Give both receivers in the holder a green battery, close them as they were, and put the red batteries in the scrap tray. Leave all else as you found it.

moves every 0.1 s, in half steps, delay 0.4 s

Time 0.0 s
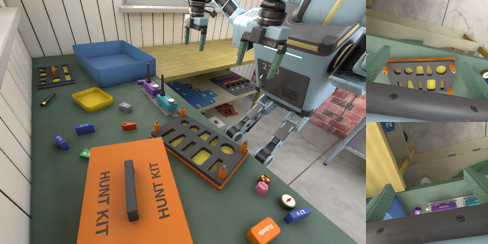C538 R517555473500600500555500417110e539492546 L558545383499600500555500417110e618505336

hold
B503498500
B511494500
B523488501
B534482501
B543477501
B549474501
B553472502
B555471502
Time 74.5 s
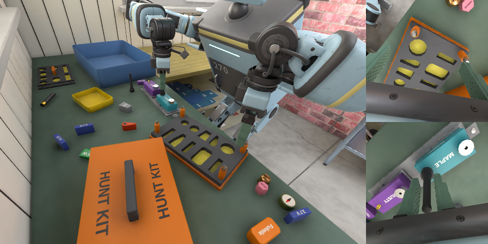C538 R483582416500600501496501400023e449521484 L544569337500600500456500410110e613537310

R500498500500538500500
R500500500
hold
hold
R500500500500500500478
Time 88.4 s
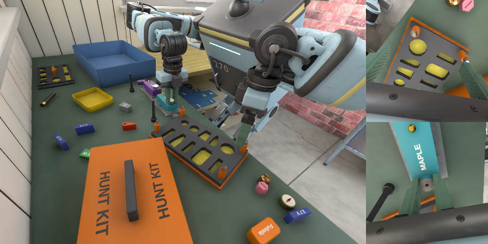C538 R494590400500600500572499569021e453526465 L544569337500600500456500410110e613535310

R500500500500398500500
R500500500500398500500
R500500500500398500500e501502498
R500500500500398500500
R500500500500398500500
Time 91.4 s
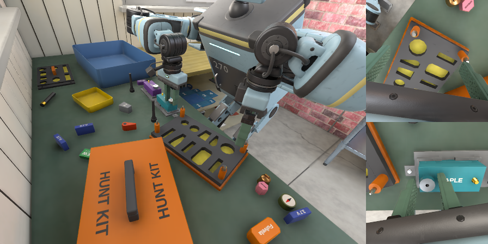C538 R494590400501600500443500582033e453530465 L544569337500600500456500410110e613536310

R500500500500604500500
R500500500500602500500
R499500502500602500500e501488498
R499500502502602501500
R500500500500602500500e503488499
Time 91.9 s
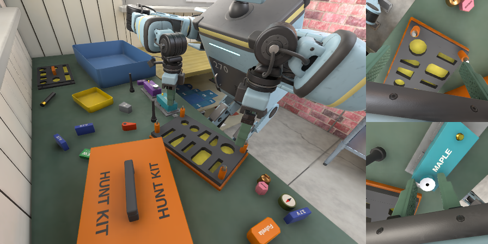C538 R494590400500600500537500593033e453528465 L544569337500600500456500410110e613536310

R500500500500602500500
R500500500500602500500e502488501
R500500500500602500500
R500500500500602500500e504482500
R500500500500602500500
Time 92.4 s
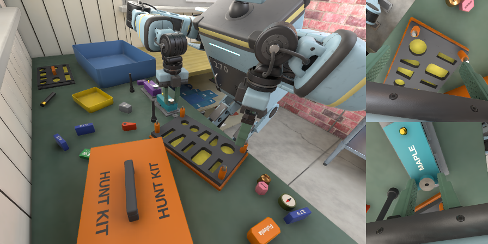C538 R494590400500600501598500522033e453525465 L544569337500600500456500410110e613535310

R500500500500602500500
R500498500499602502500
R500500500500602500500e505482498
R500500500500602500500
R500500500500602500500
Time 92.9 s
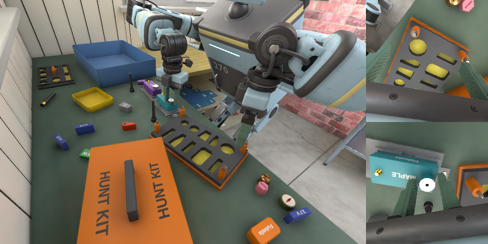C538 R494590400500600501573500431033e454521465 L544569337500600500456500410110e613536310

R500502500500602500500
R500500500499602502500e508480497
R500500500499602502500
R502498501500580500500
R500500500500538500500
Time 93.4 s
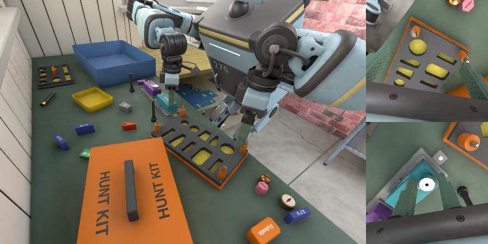C538 R494590400500600501484501401033e455518464 L544569337500600500456500410110e613535310

hold
R500500500
hold
R500500500498500499485
hold
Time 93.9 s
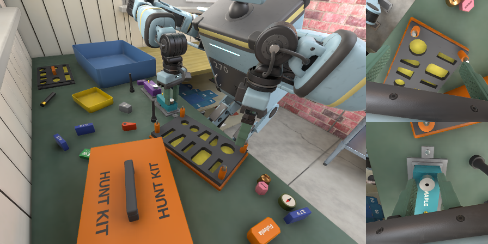C538 R494590400500600501434501425033e457515464 L544569337500600500456500410110e613536310

R500500500500500500500
hold
R500500500500500500493
hold
R500500500500476500500
R500500500500436500500e498506499
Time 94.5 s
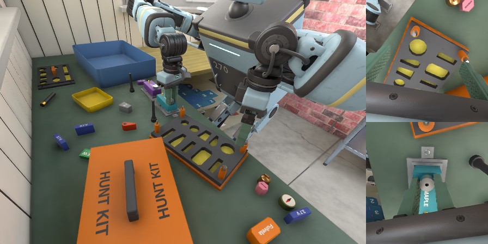C538 R494590400500600501434501425022e456515464 L544569337500600500456500410110e613536310

R500500500500408500500
R500500500502398501500
R500500500502398501500e496514500
R500500500501398498500
R500500500501398498500
R500500500500398500500e498510499
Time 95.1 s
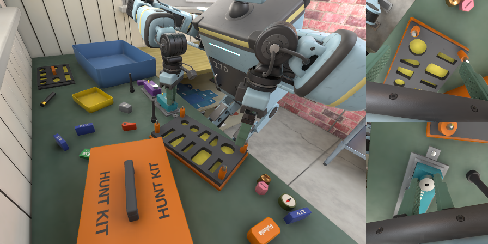C538 R494590400500600500480500402022e455518464 L544569337500600500456500410110e613535310

R499500502502398501500
R499500502502398501500
R500500500500398500500e497510501
R500500500500396500500
R500498500502396501500
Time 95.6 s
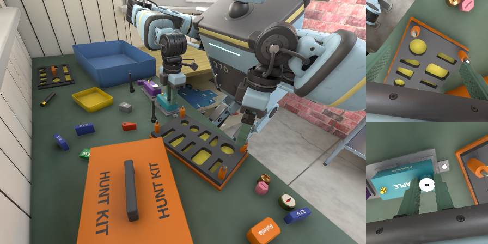C538 R494590400500600500570500428022e454521465 L544569337500600500456500410110e613536310

R500500500502398501500e498510499
R498500499500398500500
R500498500500398500500
R500500500500398500500e500504500
R500500500500398500500
